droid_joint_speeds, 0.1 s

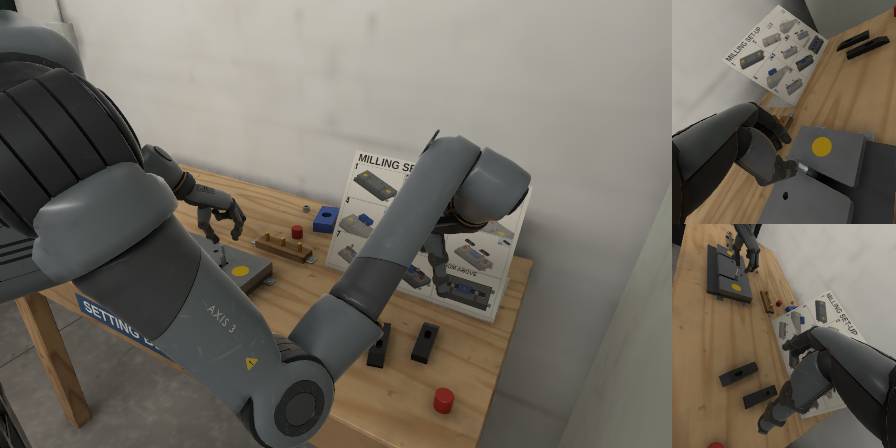R joints 19 20 2 107 55 -101 -47, 540 -217 222, 1 0 -100, 34 94 0, 96, tips 17 -13 122, 29 106 123, 6 107 125, -18 107 121. L joints -1 88 -57 130 -17 -31 88, 395 243 118, 11 -2 -99, -95 30 -11, 26, tips 17 -26 123, 25 -69 125, 6 -69 124, -13 -41 66. Torso joints 858. Base. Camera 46 -587 637, 55 68 -49, 78 -63 2

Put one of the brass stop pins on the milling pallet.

[-0.01, 0.00, 0.00, 0.02, 0.00, 0.00, 0.00, 0.00, 0.000, 0.000, 0.000, 0.000, 0.000, 0.000, 0.000, 0.000, 0.000, 0.000, 0.000, 0.000, 0.76, -0.77, -0.20, -0.40, 1.02, -0.75, -0.43, 0.73, 0.000, 0.000, 0.000, 0.000, 0.000, 0.000, 0.000, 0.000, 0.000, 0.000, 0.000, 0.000, 0.000, 0.000, 0.000, 0.00]
